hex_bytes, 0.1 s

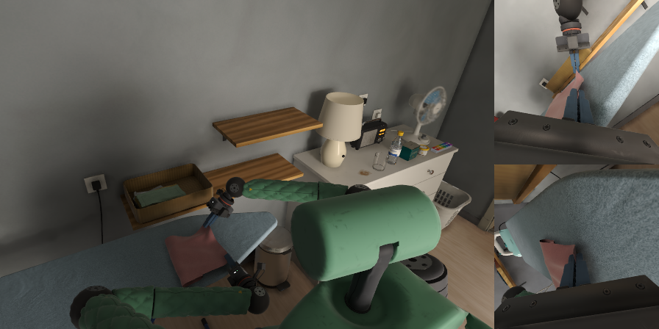R -134 953 1021, -58 74 -34, 64 67 38, 2. L -32 955 845, -50 0 86, 41 88 24, 2. Base. Camera 975, 2 53 85, 100 -4 0

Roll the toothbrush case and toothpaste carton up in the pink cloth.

7FC7C17E97B57F180EFFC80B7C48068078037B5FFF800800800
